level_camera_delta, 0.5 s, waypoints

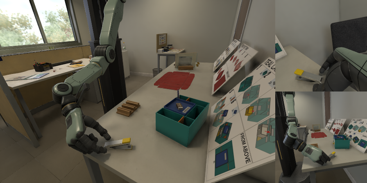R -142 346 331, 71 71 -1, -1 0 -100, 21, tips 20 28 149, 20 84 150, 8 52 90, -13 48 80. Base. Camera 1154, -3 41 91, 100 7 0

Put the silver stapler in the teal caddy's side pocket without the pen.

R503512500500502500499t500500500i500499500m500500500r500500500 B500500501
